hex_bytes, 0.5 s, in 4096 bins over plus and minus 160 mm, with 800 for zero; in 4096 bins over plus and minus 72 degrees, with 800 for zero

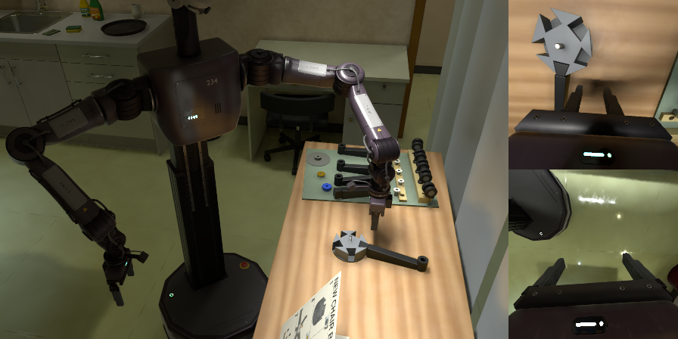R -455 1126 974, 0 100 0, -5 0 -100, 110. L 362 1043 1153, 1 100 -1, 24 1 97, 39. Base. Camera 1127, -2 58 82, 100 4 0

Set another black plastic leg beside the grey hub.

802803801800800800000A03D727E07FA8026F6A45800800800
